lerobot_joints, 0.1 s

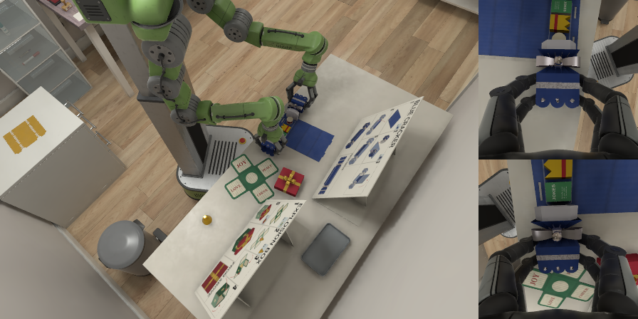R joints 1 -18 12 111 130 134 154, 355 -202 43, 0 0 -100, 91 -42 0, 52, tips 18 -35 147, 18 34 146, -18 34 146, -18 -34 146. L joints -9 -5 39 57 65 -117 28, 454 24 34, -14 -42 -90, -93 36 -2, 52, tips 19 33 146, 18 -35 146, -18 -34 146, -18 34 146. Torso joints 791. Base. Camera 424 -815 1183, -15 42 -90, 98 15 -9
{"right_j1.pos": 0.8, "right_j2.pos": -17.6, "right_j3.pos": 12.4, "right_j4.pos": 111.0, "right_j5.pos": 130.3, "right_j6.pos": 134.1, "right_j7.pos": 154.4, "right_grip.pos": 41, "right_thumb_x.pos": 18.4, "right_thumb_y.pos": -34.6, "right_thumb_z.pos": 146.6, "right_index_x.pos": 18.4, "right_index_y.pos": 33.5, "right_index_z.pos": 146.3, "right_middle_x.pos": -18.4, "right_middle_y.pos": 33.9, "right_middle_z.pos": 146.3, "right_ring_x.pos": -18.4, "right_ring_y.pos": -34.2, "right_ring_z.pos": 146.3, "left_j1.pos": -9.4, "left_j2.pos": -5.2, "left_j3.pos": 39.5, "left_j4.pos": 56.7, "left_j5.pos": 65.1, "left_j6.pos": -116.8, "left_j7.pos": 28.3, "left_grip.pos": 41, "left_thumb_x.pos": 18.7, "left_thumb_y.pos": 33.4, "left_thumb_z.pos": 146.0, "left_index_x.pos": 18.4, "left_index_y.pos": -34.7, "left_index_z.pos": 146.4, "left_middle_x.pos": -18.4, "left_middle_y.pos": -34.4, "left_middle_z.pos": 146.0, "left_ring_x.pos": -18.4, "left_ring_y.pos": 33.6, "left_ring_z.pos": 145.9, "t1.pos": 791.3, "forward.pos": 0.0, "left.pos": 0.0, "turn_left.pos": 0.0}

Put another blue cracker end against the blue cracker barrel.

{"right_j1.pos": 1.3, "right_j2.pos": -17.2, "right_j3.pos": 11.7, "right_j4.pos": 110.5, "right_j5.pos": 131.2, "right_j6.pos": 132.6, "right_j7.pos": 154.8, "right_grip.pos": 30, "right_thumb_x.pos": 18.4, "right_thumb_y.pos": -27.5, "right_thumb_z.pos": 145.3, "right_index_x.pos": 18.4, "right_index_y.pos": 22.8, "right_index_z.pos": 144.5, "right_middle_x.pos": -18.4, "right_middle_y.pos": 21.4, "right_middle_z.pos": 143.7, "right_ring_x.pos": -18.4, "right_ring_y.pos": -21.2, "right_ring_z.pos": 143.7, "left_j1.pos": -9.4, "left_j2.pos": -5.3, "left_j3.pos": 39.1, "left_j4.pos": 56.7, "left_j5.pos": 64.8, "left_j6.pos": -116.4, "left_j7.pos": 27.9, "left_grip.pos": 30, "left_thumb_x.pos": 18.4, "left_thumb_y.pos": 26.1, "left_thumb_z.pos": 144.4, "left_index_x.pos": 19.4, "left_index_y.pos": -22.7, "left_index_z.pos": 144.4, "left_middle_x.pos": -17.4, "left_middle_y.pos": -21.3, "left_middle_z.pos": 143.9, "left_ring_x.pos": -17.4, "left_ring_y.pos": 21.6, "left_ring_z.pos": 143.9, "t1.pos": 791.0, "forward.pos": -0.1, "left.pos": 0.0, "turn_left.pos": 0.0}
